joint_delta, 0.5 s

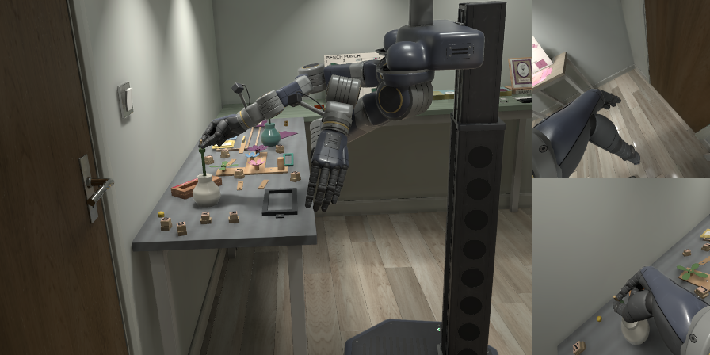R joints 22 83 -96 88 -159 66 -28, 656 -17 190, 59 56 -58, 69 -73 -1, 0, tips 17 38 123, 16 53 125, 6 44 69, -10 40 61, -21 39 55. L joints -39 63 69 143 -73 -89 7, 282 385 188, 30 -2 -96, 9 -99 5, 96, tips 15 12 123, 21 -106 124, 4 -106 125, -13 -107 122, -28 -104 102. Torso joints 523. Base. Camera 151 1458 589, 20 -93 -32, -98 -19 -6

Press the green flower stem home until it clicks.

R497489491489490491505500t499507498i501495498m500501495r499502496l500501497 L499500499496498501504500
